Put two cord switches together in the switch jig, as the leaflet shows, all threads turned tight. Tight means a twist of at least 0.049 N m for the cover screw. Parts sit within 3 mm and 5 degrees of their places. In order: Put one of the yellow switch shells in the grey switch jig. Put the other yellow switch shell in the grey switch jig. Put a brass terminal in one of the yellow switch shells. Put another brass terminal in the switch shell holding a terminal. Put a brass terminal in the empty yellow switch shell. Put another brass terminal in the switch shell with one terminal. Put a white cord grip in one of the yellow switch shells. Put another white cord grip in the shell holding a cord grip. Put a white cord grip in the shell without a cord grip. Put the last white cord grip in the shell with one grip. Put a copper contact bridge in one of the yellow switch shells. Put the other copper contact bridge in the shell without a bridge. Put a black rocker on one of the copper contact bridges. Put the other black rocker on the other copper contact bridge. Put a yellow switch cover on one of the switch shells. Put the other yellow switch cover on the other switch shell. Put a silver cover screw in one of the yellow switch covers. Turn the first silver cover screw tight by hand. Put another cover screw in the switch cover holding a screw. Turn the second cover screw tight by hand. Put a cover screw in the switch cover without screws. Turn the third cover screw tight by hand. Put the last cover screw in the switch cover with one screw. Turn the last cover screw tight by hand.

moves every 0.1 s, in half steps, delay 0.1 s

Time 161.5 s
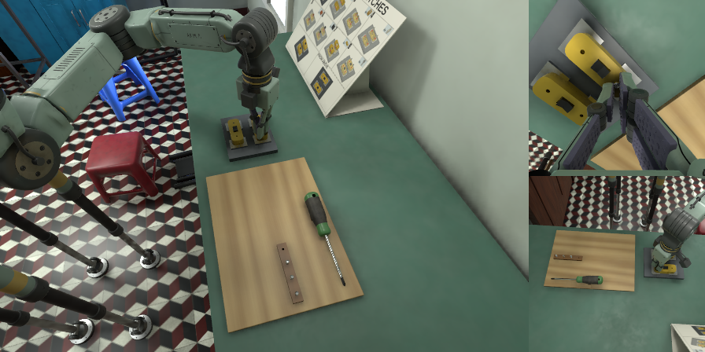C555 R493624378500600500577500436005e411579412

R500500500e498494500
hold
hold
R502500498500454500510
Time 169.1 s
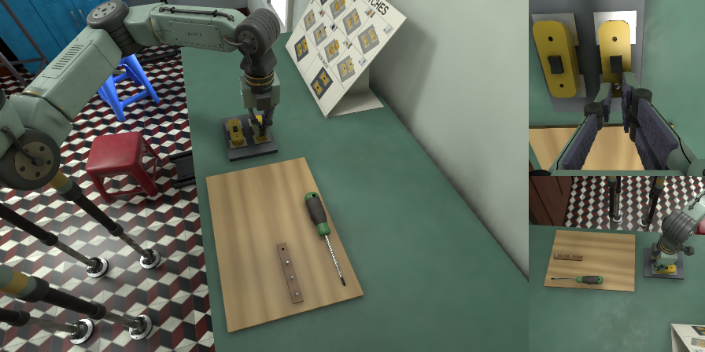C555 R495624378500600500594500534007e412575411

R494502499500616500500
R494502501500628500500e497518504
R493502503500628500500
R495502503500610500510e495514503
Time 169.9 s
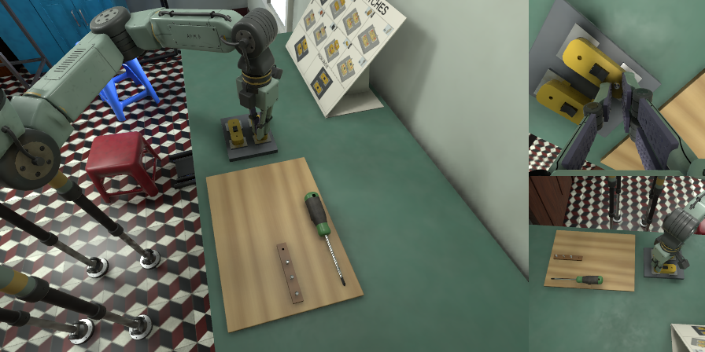C555 R494624378500600500590500457012e411578411

R506502499500374500500e501476496
R506504501500388500488
R502504500500472500500
R498502500500562500500e495510503
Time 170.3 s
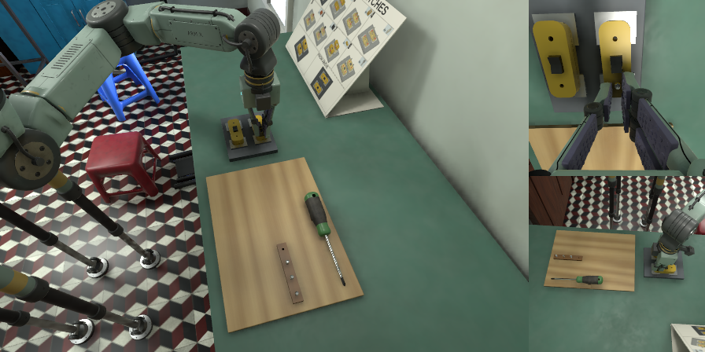C555 R495624378500600500594500534007e412575411

R494502499500614500500
R494502501500628500500e497518504
R494502501500630500500
R493502503500612500510e495514503
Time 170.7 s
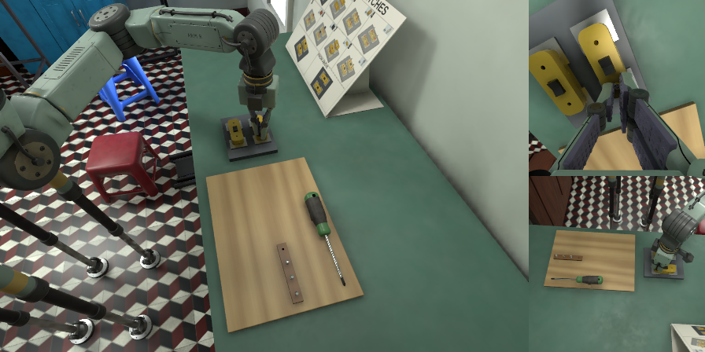C555 R494624378500600500592500461006e411579411

R498502502500532500506
R502502498500442500500e500488498
R507502497500386500500
R507502497498374500500e503480496
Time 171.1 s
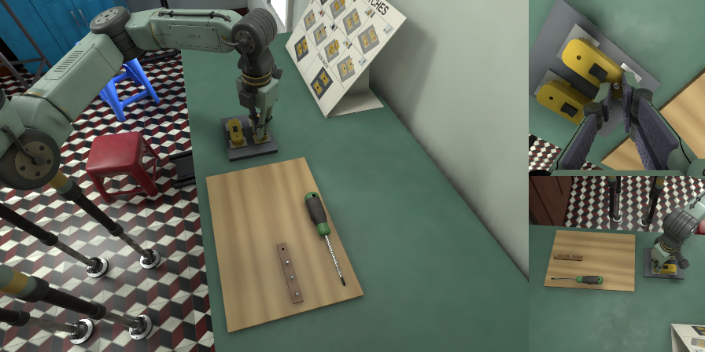C555 R494624378500600500590500457012e411578411

R508504499498374500500
R506504501500388500488e503482496
R502504498500466500500
R496502497500554500500e498508502
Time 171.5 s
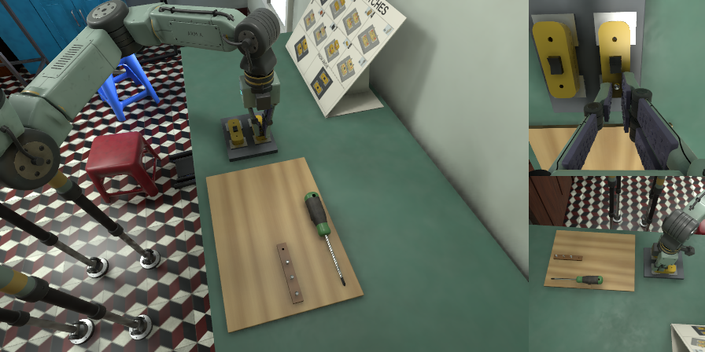C555 R495624378500600501594500534009e412575411

R494502499498604500500
R494502499500616500500e497518504
R494502501500618500500
R495502503500610500500e500514502
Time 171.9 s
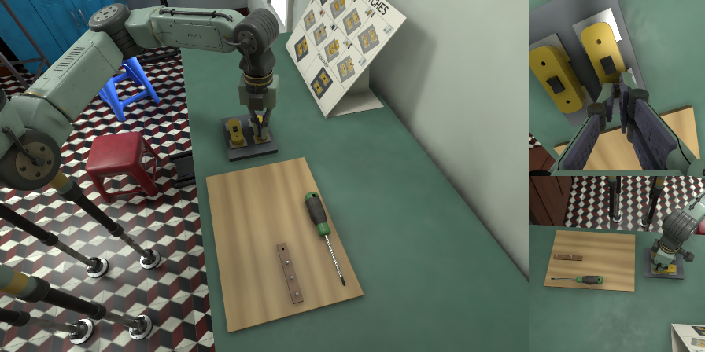C555 R494624378500600500595500468006e411578411

R498502502500574500500
hold
R500502500500506500500
hold
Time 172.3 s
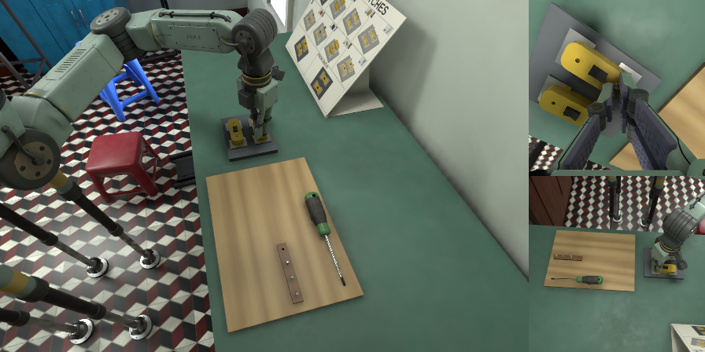C555 R493624378500600500574500432006e411579412

hold
R502502498500456500510
R505502497500412500506e500486498
R507502497500390500500
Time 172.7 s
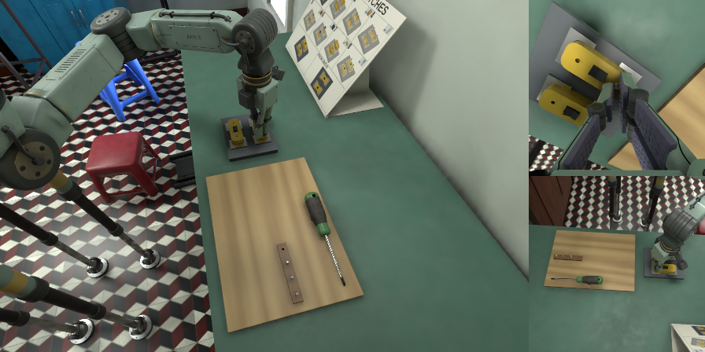C555 R493624378500600500585500447009e411578411

R506504499500384500500e498480498
R506504501500382500500
R506504501500398500488e498482498
R504504499500474500500
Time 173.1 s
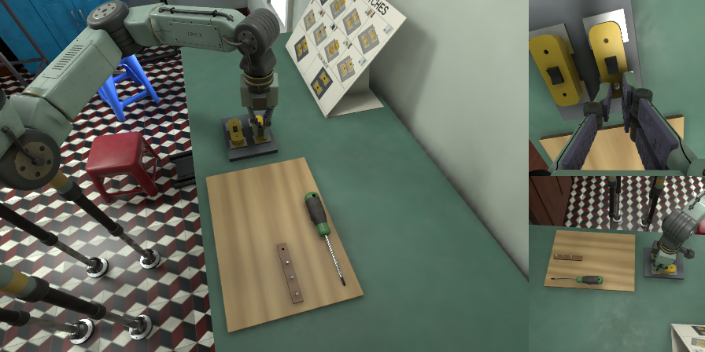C555 R495624377500600500597500523011e412575411

R498502500500556500500
R494502499498604500500e495522505
R494502501500616500500
R493502503500618500500e495514503
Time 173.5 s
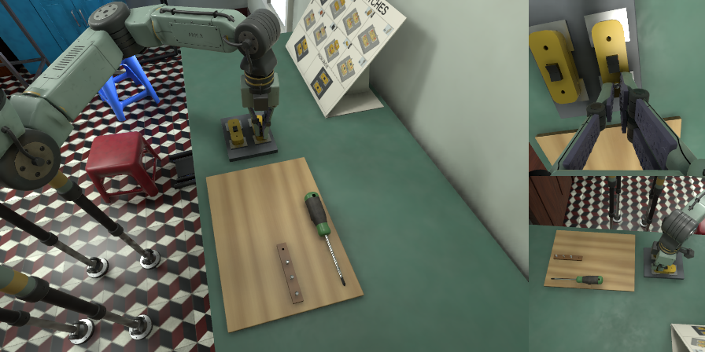C555 R494624377500600500599500488006e411577411

R495502503500612500500
R497502504500572500500
R500502502500532500500
R500502500500508500500
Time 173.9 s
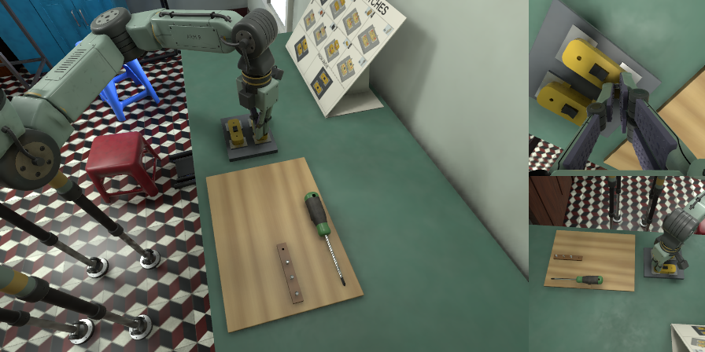C555 R493624378500600500574500433006e411580412

hold
R500502500500502500510
R500502500500502500506
hold
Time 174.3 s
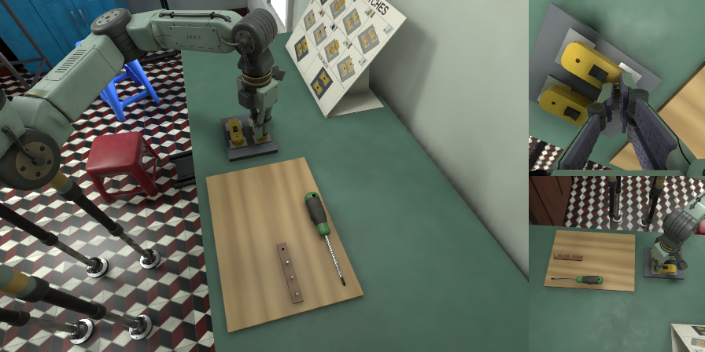C555 R493624378500600500574500432008e411580412

hold
R500502502500492500500
R502502500500452500500e498492500
R504502499500408500500e500484498
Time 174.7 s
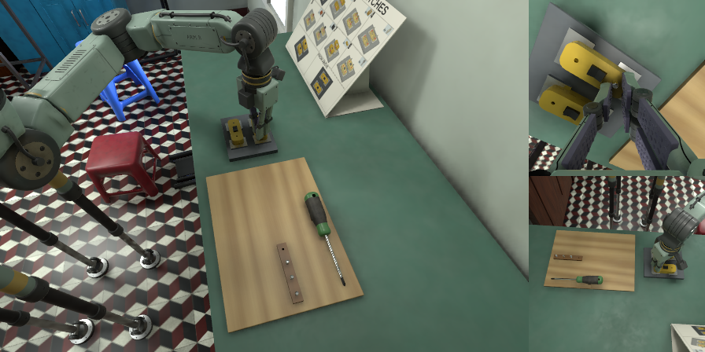C555 R493624378500600500577500436012e411579412

R507504497500384500500e503480496
R507504497500384500488
R504504499500424500500
R502504498498468500500
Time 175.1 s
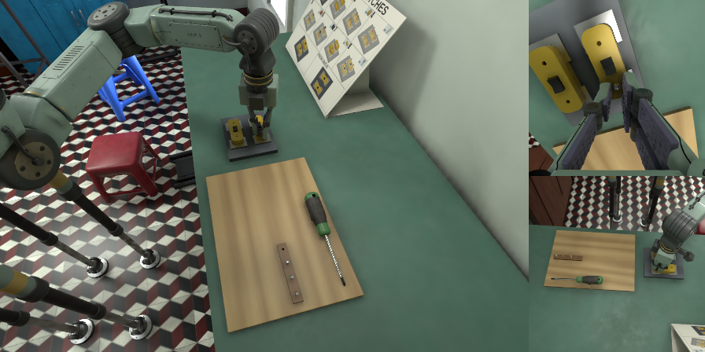C555 R494624378500600501600500506010e412576411

hold
hold
hold
hold
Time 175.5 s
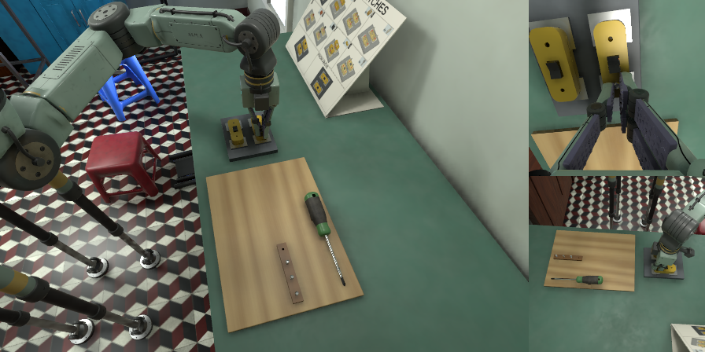C555 R494624377500600500599500512006e411576411

hold
R500502500500508500500
R498502500500548500500e498504502
R496502501500594500500
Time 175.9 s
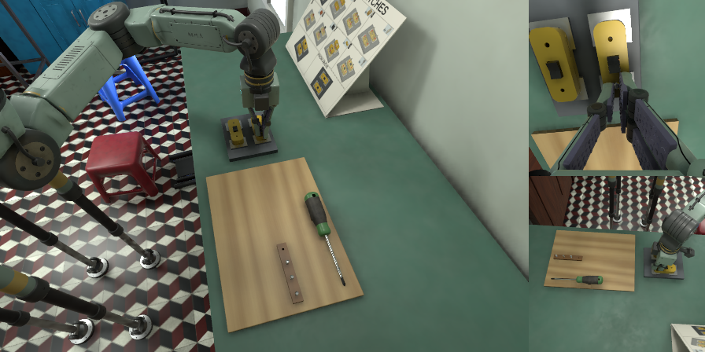C555 R494624377500600500600500508005e411577411

R494502501500620500500e500514502
R493502503500620500500
R496502501500580500500
hold
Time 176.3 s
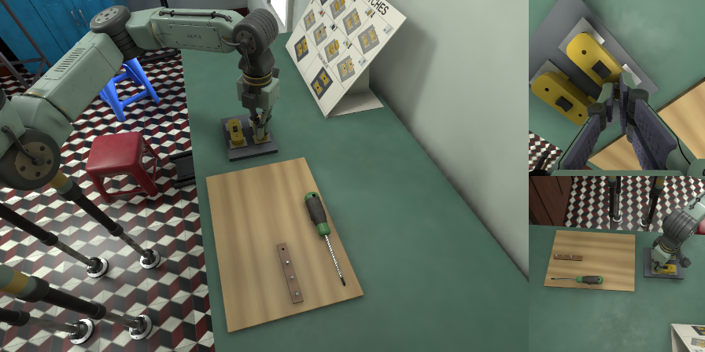C555 R493624378500600500578500437005e411580412

R500502500500508500500
hold
R500502500500502500510
R500502500500502500506
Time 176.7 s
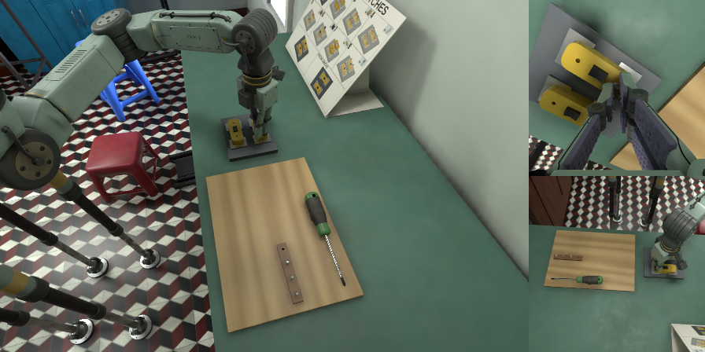C555 R493624378500600500573500432005e411580412

hold
hold
R500502500500492500500
R502502500500452500500e498490500
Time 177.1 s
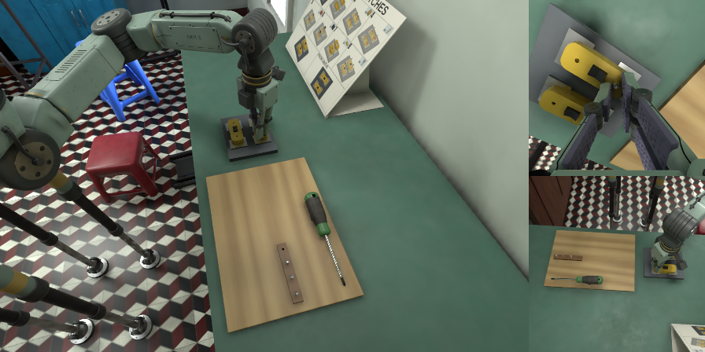C555 R493624378500600500573500432012e411580412

R504502499500408500500
R507504497500382500500e503480496
R507504497500384500488
R504504499500422500500
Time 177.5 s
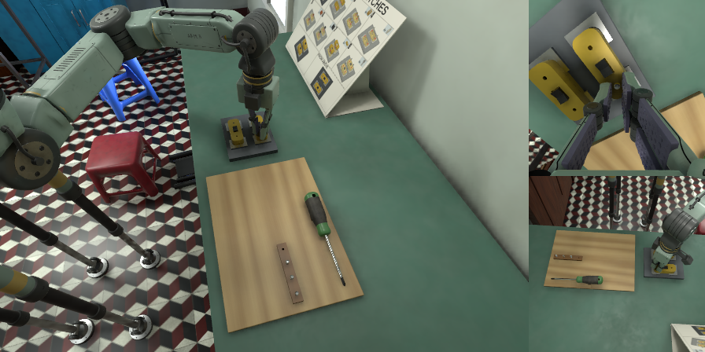C555 R494624378500600501599500488012e412576411

R502502500498468500500
hold
hold
hold
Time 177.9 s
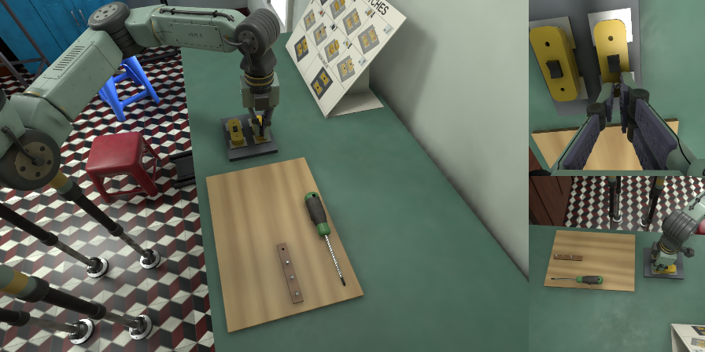C555 R494624377500600500599500513006e412576411

R500502500500508500500
R498502500500550500500e500500500
R496502501500594500500
R493502503500620500500e500514502
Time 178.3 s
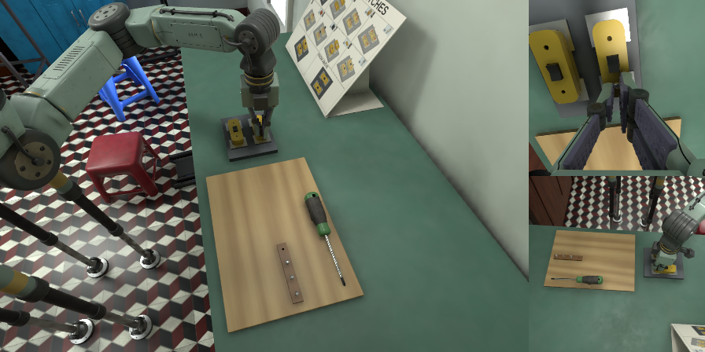C555 R494624377500600500600500491006e411577411

R495502503500616500500
R497502504500578500500
R500502502500532500500
hold
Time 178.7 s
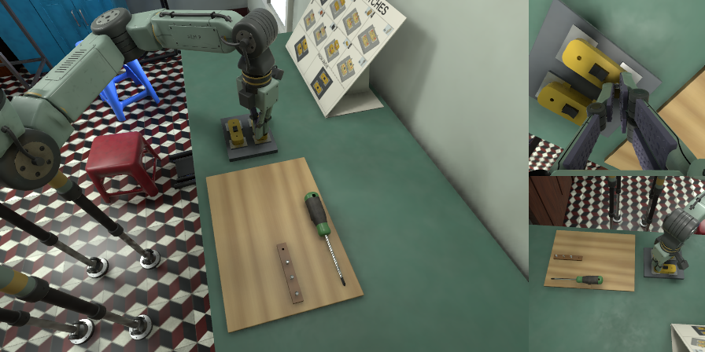C555 R493624378500600500574500433006e411580412

hold
R500502500500500498510
R500502500500500498506
hold
